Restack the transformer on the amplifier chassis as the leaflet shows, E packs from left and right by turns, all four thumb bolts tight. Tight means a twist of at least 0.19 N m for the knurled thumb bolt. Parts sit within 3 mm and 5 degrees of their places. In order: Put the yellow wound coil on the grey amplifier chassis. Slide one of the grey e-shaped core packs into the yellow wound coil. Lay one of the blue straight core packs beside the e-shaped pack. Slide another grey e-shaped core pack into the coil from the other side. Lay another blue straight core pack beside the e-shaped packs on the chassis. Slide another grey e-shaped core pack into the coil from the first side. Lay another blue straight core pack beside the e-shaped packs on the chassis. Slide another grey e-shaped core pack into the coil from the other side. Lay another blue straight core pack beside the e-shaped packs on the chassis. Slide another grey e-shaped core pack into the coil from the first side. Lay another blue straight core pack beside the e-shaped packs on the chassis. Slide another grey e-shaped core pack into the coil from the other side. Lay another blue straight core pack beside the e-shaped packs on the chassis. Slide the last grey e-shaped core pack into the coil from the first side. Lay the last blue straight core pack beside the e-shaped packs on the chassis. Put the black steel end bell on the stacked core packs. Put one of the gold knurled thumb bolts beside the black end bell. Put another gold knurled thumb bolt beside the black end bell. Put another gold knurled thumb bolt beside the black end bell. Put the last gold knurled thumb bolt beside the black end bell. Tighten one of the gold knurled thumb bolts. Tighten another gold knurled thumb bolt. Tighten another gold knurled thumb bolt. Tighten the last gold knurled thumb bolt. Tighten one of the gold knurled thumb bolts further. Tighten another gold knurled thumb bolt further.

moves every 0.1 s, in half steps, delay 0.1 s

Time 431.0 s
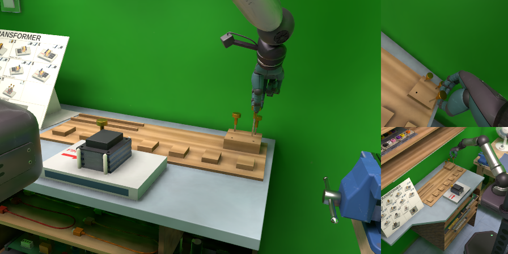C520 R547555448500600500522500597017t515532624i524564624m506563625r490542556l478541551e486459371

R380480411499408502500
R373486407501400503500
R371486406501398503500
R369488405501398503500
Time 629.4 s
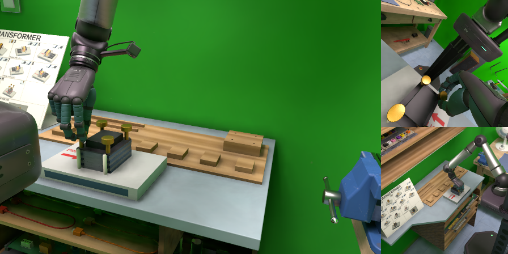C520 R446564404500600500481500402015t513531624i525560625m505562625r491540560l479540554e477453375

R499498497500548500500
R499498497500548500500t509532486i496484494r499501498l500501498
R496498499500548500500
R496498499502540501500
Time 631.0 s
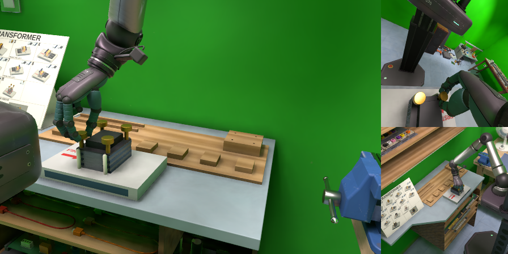C520 R446564403500600499424500435015t510531624i524559626m507563626r490543556l478542551e485451366

R498498499502518501500
R498498499501518498500t516530488
R498498499501516498500
R499500497500496500500
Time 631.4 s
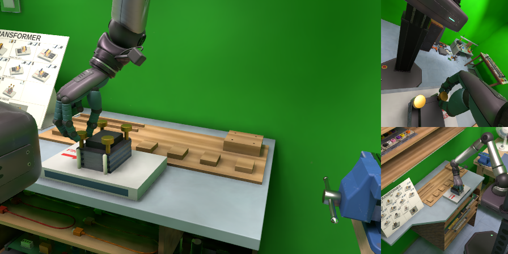C520 R446564403500600500418500443016t511530624i524559626m507563626r490543556l478542551e486451364

hold
hold
hold
hold
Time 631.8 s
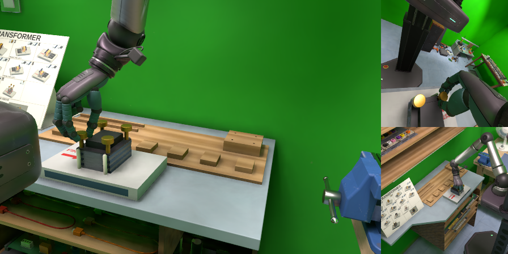C520 R446564403500600500420500440016t513530624i524559626m507562626r490543556l478542551e485451364

Rt510519494i498490497m499491496
Rt502503499i500498499m500498499
Rt500498500i500502500m500502500
Rt500497500i500504500m500504500
Rt501494500i500510500m500508500r500499501l500499501
R501498498t502492500i500512500m500509500r500499502
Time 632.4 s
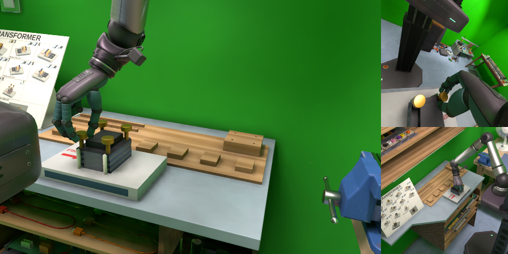C520 R446564403500600500420500440021t513527624i524562626m506565626r490543556l478542551e485451364

R501498498t502495500i500508500m500505500r500499505l500499504
Rt501499500i500503500m500501500r500499504l501499504
Rr500499507l501499506
Ri500499500
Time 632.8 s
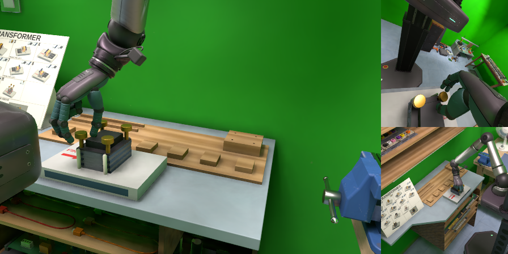C520 R446564403500600500420500441036t515521624i524572626m506572626r490541560l478540554e485451364

Rr500499505l500499504
Rr500500502l500500502
hold
hold
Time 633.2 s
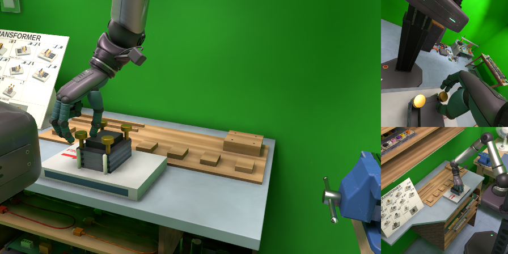C520 R446564403500600500420500441034t515522624i524571626m506571626r490540566l478539559e485451364

R503474499500498500500
R509452503500490500500
R540454526502452501500
R573474548502414501500
R595494563500390500500
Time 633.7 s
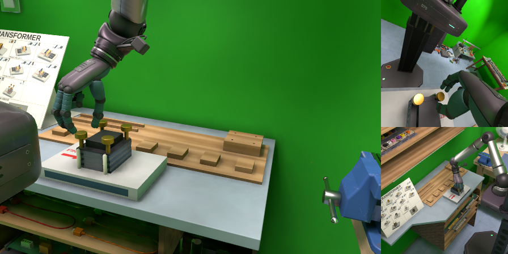C520 R448558405500600500425500433034t515522624i524571626m506571626r490541566l478539559e484448363

R595502563498388499500
R575508548499412497500
R549514531501440498500
R527524513501468498500
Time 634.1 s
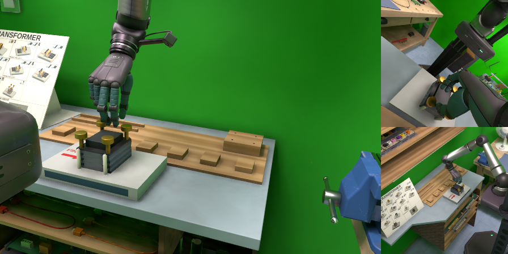C520 R464558416499600500480500402034t515522624i524571626m506571626r490541566l478539559e482457373

R511530504
R504526499
R500520500
hold
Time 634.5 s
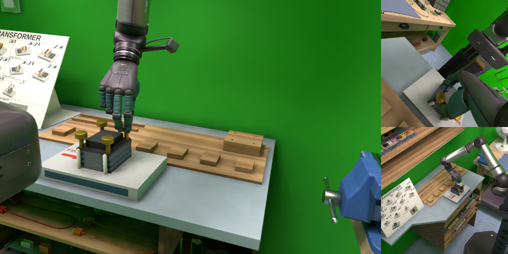C520 R467563418499600500494500400034t515522624i524571626m506571626r490541566l478539559e481460376

R499504497
hold
hold
Rt500512500i500487500m500488500
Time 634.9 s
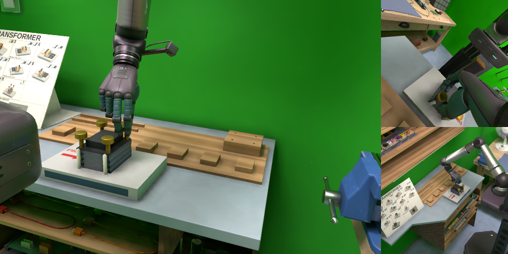C520 R467564418500600500494500400034t515522624i524571626m506571626r490541566l478539559e481461377

hold
Rt500512500i499490500m500488500
Rt501502499i499497499m500498499
R501500498t502514495i498492497m499493496r500500499l501500499
Rt503526490i498487495m499488493r500500497l501500497
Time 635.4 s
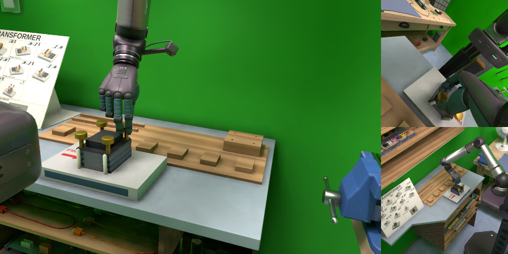C520 R467564418500600500494500400019t514528626i524562627m507563627r490541566l478539559e481461377

R501500498500504500500t504534486i497483493m499484492
R499498497500514500500t504533485i497483493r500500497
R501498498500526500500t504534485i497482493m499484492r500500497l500500498
R501498498500536500500l500500498
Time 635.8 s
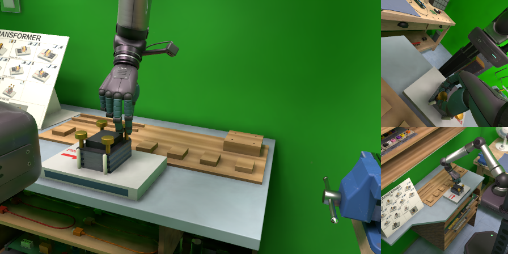C520 R467564418500600500491500400016t514530624i524560626m506562625r490540563l479539557e482461377

R499498497500544500500t506533486m499483492r500500497l500501498
R499498496500548500500r500500497l501501498
R499498497502548501500
R499498497502548501500t509532486i495485494r500501497l500501498
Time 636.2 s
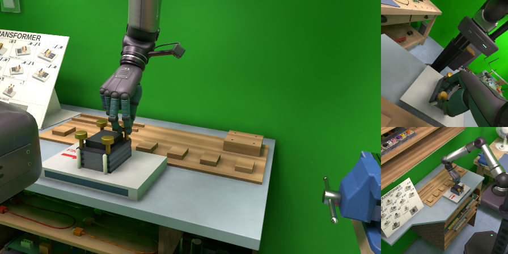C520 R467564418500600500467500406015t511531624i526558625m505562625r490540559l479540554e484462375

R499498497500550500500
R499498497500550500500t512531487i495487494l500501498
R498498499500544500500m501484492r499501499l500501499
R498498499502532501500
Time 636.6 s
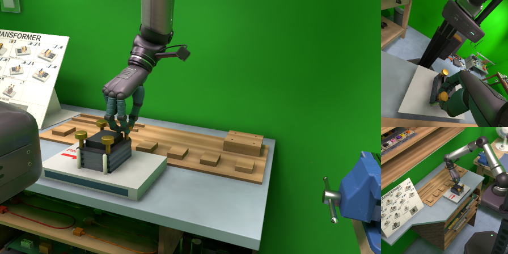C520 R467565418500600500440500420014t509531623i525558625m504562625r491541557l479541552e487462372

R498498499502522501500t514530487r499502499
R498498499502518501500
R498498499500518500500t515531487i496485494m499482492
R498498499500518500500
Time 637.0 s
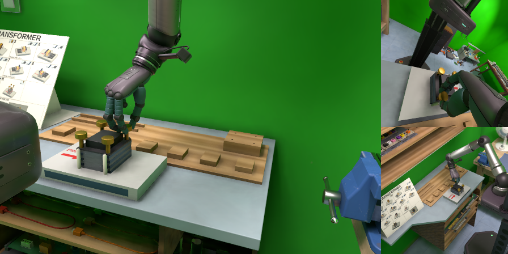C520 R467565418500600500428500431015t509531623i524558625m507563625r490543556l478542551e489461369

R498498499501516498500t516532486m499481491
R498498499503516499500
R498498499502516501500
R498498499500518500500t517532486
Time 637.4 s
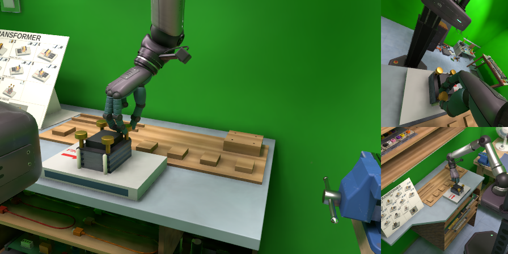C520 R467565418500600500421500438015t509531624i524559625m508563625r490543556l478542551e490460368

R498498499500518500500
R498498499500518500500
R499498497502518501500t517531486
R499498497502518501500
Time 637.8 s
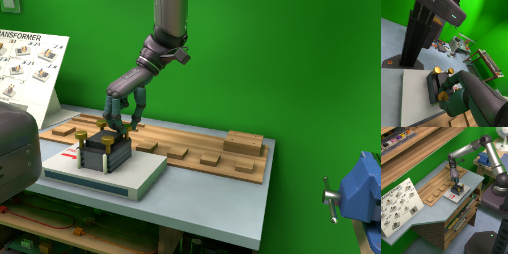C520 R467564418500600500415500447015t510531624i524559625m508563625r490543556l478542551e491460366

R499498497501518498500
R499498497500500500500
Rt518531486
hold
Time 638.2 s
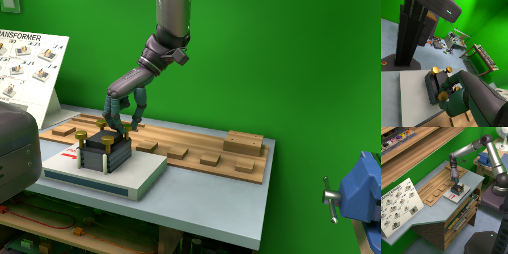C520 R467564418500600500412500453015t511531624i524559625m508563625r490543556l478542551e492459365

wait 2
Rt515531488m498482492
Rt508515496i498493498m498491497
Rt499500500i500501500m500501500
Rt500498500i500503500m500502500
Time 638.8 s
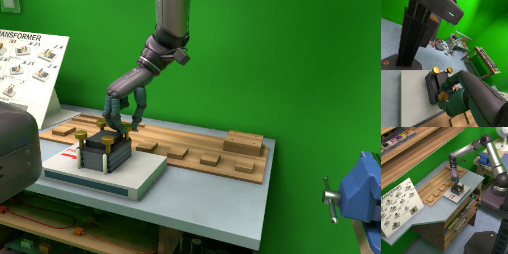C520 R467564418500600500413500450016t513530624i525559626m507563626r490543556l478542551e492459365

Rt500496500i500505500m501504500
Rt502492499i500511499m500509499r500498502l500499502
Rt503493500i499511500r500499504
Rt502496500i499507500m499504500r500497504l501498505
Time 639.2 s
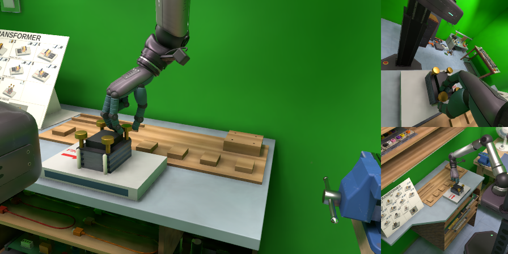C520 R467564418499600500413500451030t513524624i525567625m507570625r490542557l478542552e492459365

Rt502500500m499500500r500499506l500499503
Ri500499500r500499503
Rr500500502l501498503
Rm500499500r500500502
Rl501499503
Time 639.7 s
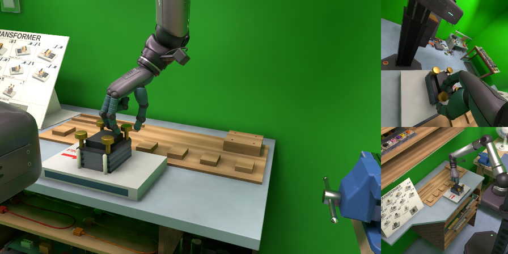C520 R467564417500600500413500451034t515522624i524571625m506572625r490540562l478540556e492459365

Rr500500502
Rr500500502
R501486498
R499466497
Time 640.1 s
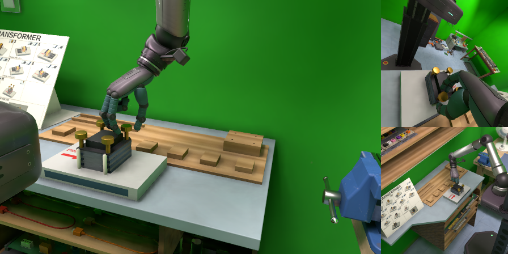C520 R467564417500600500413500451034t515522624i524571625m506571625r490540565l479539559e492459365

R494458485500480500500
R486466466500450500500
R479482444500418500500
R474492432501396498500
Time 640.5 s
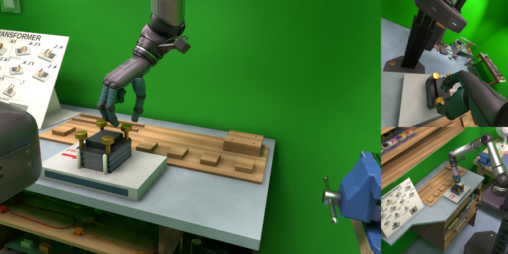C520 R466558414499600500423500436034t515522624i524571625m506571625r490540566l479539559e490456364

R476496428501392498500
R477498435501400498500
R482504447498422499500
R487510464498448499500
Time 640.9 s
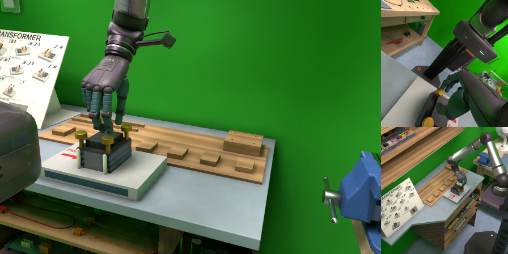C520 R462558402500600501476501403034t515522624i524571625m506571625r490540566l479539559e485451365

R494520479498472499500
R497526491500488500500
R499528496500496500500
R499524497
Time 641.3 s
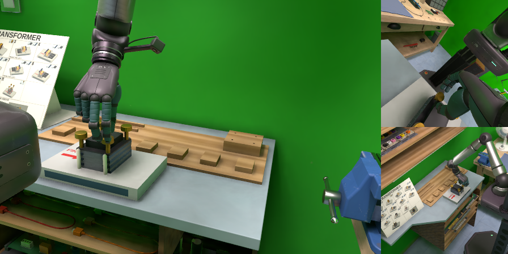C520 R460562399500600500494500400034t515522624i524571625m506571625r490540566l479539559e483450367

R501514498
R501506498
hold
hold
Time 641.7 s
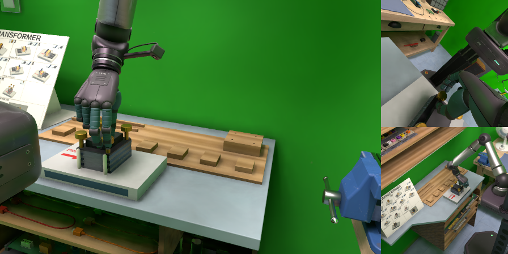C520 R460564399500600500494500400034t515522624i524571625m506571625r490540566l479539559e483452368

Ri500499500m500499500
Rt500511500i500488500m500488500
hold
Rt500510500i500489500m500489500
Rt500499500i499498499m500499499
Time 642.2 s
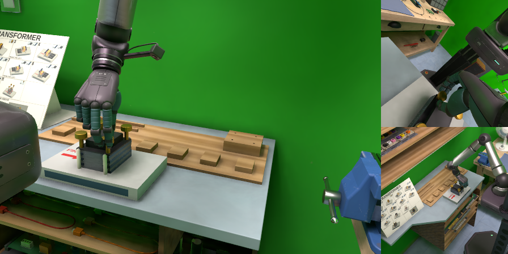C520 R460564399500600500494500400019t515529625i524563626m507563626r490540566l479539559e483452368

Rt501513496i498493497m499494497r500500499l500501499
Rt503525490i497487494m499489493r500500497l500500498
Rt504532486i497483493m499485492l501500497
Rr500500497l501501497
R499498497500506500500t504531487i497482494m499484493r500500497
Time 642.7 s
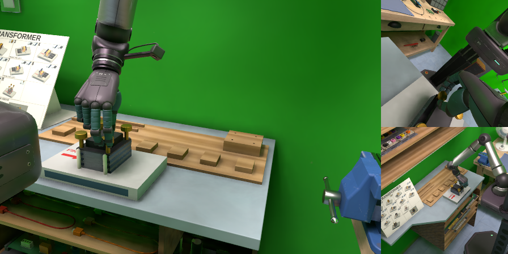C520 R461564399500600500494500400016t515530624i524562625m506562625r490540564l479539557e483452368

R501498496500514500500l501501498
R501498496500528500500r500500497l500500498
R501498496500538500500
R501498498500546500500r500501497l500500498
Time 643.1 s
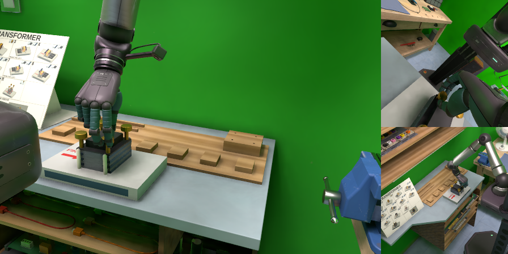C520 R461564399500600500486500401016t514530624i524561626m505561625r490540561l479540554e484453368

R499498497500548500500
R499498497502550501500
R499498497502550501500t510531487r500501498l500501499
R499498497501542503500
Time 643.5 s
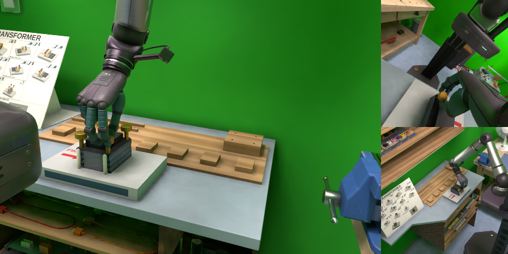C520 R461564399501600500459500409015t509531623i524560625m505562625r490541558l479540552e487453365

R498498499499530502500
R498498499500522500500t515531487i497486494m500483492r499501499l500501499
R498498499500518500500
R498498499502518501500t517531487r500502499
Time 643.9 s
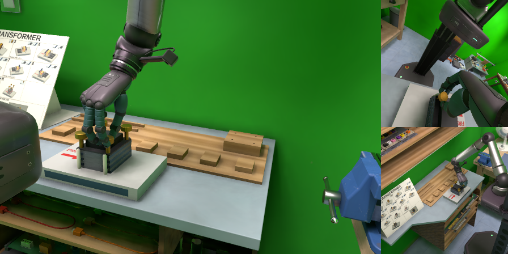C520 R461564399500600499441499420014t507531623i525558625m505562625r490542556l478541551e489452362

R498498499502518501500
R499498497500496500500t519531486r500501500
hold
hold
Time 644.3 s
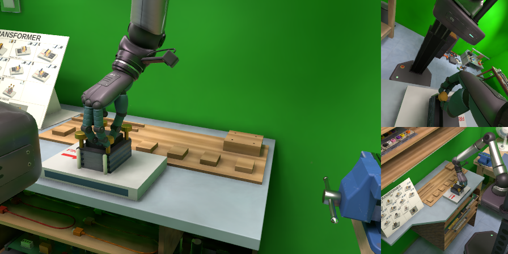C520 R461564399500600500435499424013t507531623i525558625m506562625r490543556l478542551e490452361

Rt519532486i495485494
hold
Rt513520493i497491496m500489495
Rt502504499i501498499m500498499
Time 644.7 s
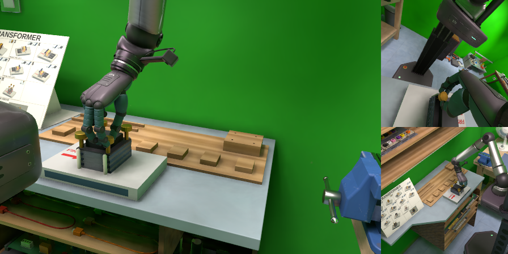C520 R461564399500600499439499421014t508531623i524559625m506562625r490543556l478542551e489452361

Rt500499500i501501500m500502500
Rt500497500i501504500m500504500
Rt503493500i501509500m500508500r500499501l500499501
Rt506492501i500512500m500508500r500500503
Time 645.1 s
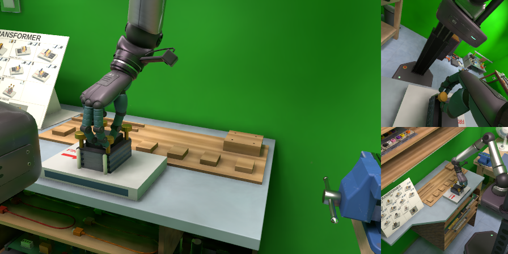C520 R461564399500600499438499421020t507528623i526561625m506565625r490543556l478542551e489452361

Rt507494501i498509500m500505500r500499505l501498505
Rt505498501i498504500r500497505l501499503
Rr500498506l501499506
Rt501501500
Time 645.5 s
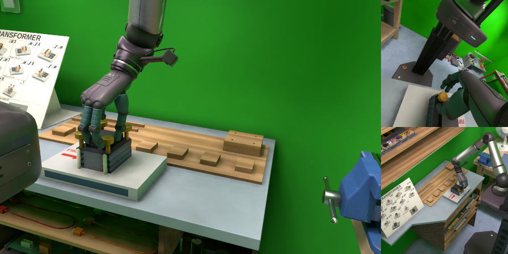C520 R461564399500600499438499422035t514521624i524571625m506571625r490541561l478540555e489452361

Rl500499504
Rr500500502l500500502
hold
hold
R501476498
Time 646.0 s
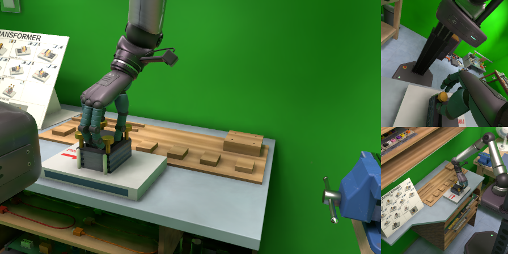C520 R461564399500600499438499422034t514522624i524571625m506571625r490540566l478539559e489452361

R496456505500494500500
R483456543500468500500
R466472582500440500500
R457490610503422499500
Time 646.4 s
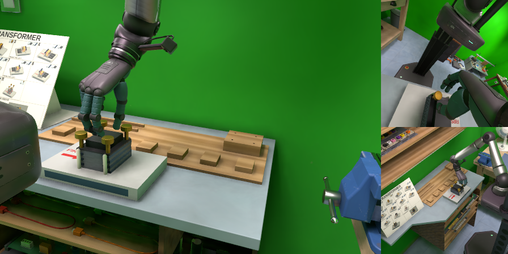C520 R460558403500600499447499415034t514522624i524571625m506571625r490540566l478539560e487450361

R455498609503420499500
R466506583503438499500
R478514552501458498500
R492524525
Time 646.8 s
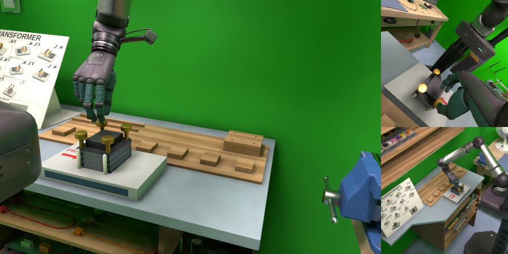C520 R452558421500600500488500401034t514522624i524571625m506571625r490540566l478539560e477458378

R497528508
R500526500
R501518498
R501510498
